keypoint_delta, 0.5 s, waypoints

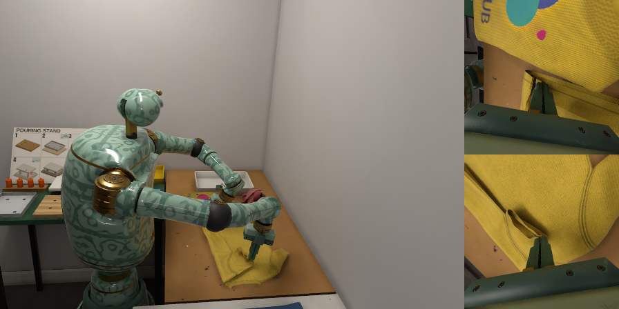R 132 832 1182, -20 98 -4, 98 20 -1, 2. L -32 853 1457, -42 90 -9, 88 43 19, 1. Base. Camera 878, 2 34 94, 100 -7 0

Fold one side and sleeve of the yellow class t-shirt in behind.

R482485493503501500494500500 L500500500496498499504502501 B500500500
